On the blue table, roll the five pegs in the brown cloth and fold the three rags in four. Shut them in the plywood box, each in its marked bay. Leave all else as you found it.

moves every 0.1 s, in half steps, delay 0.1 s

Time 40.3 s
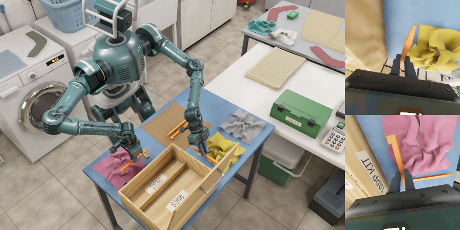C545 R442800469500600500427500568012e371721462 L531803480529585456570513571012e524744577

L505500559501530498500
L503502560501530498500
L505502561501530496500
L505500559501530496500
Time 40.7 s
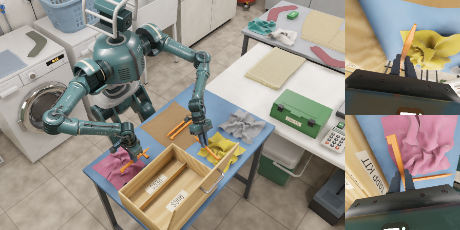C545 R442800469500600500427500568012e371721462 L532803492520585451583511554012e533742592

L505500559499530497500
R503500503 L503502560501530498500
R509500511 L504502563501530498500
R523502527 L505500561501530498500e515488562
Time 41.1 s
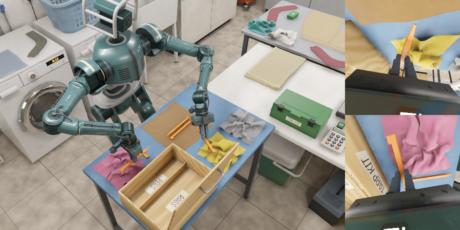C545 R442800469500600500427500568012e371721462 L532803505511585448593509535012e538741606

R538504545 L505500561499530496500e512486563
R551506560 L505502561499532496500e509486560
R559508569 L505502561501530498500
R562508572 L505500561501530498500
